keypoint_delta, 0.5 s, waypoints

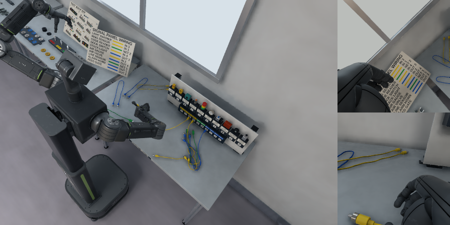R -38 1365 1066, -35 81 48, 79 -2 61, 15, tips 14 20 91, 14 58 91, 5 37 63, -8 34 55, -18 33 50. L -522 803 1168, 0 100 0, -66 0 -75, 81, tips 13 10 103, 18 -89 104, 3 -90 105, -11 -90 102, -24 -88 86. Base. Camera 1390, 10 79 60, 99 -13 0

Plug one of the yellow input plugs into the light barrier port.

R465521538496503492499500502t500500500i500500500m500500500r500500500l500500500 L500500500 B500500500
